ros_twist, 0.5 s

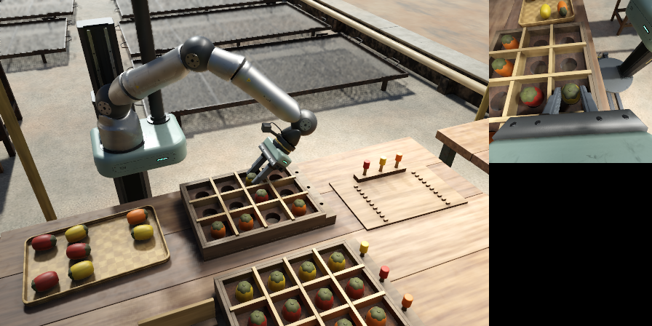R 437 345 59, -2 -71 -71, -100 3 0, 36. Base. Camera 1307 -20 802, -75 29 -59, 37 93 -1

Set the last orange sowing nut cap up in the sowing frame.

twist: {linear: {x: 0.000, y: 0.000, z: -0.004}, angular: {x: 0.00, y: 0.00, z: 0.02}}
gripper: {position: 0.051}
cmd_vel: {linear: {x: 0.000, y: 0.000}, angular: {z: 0.000}}
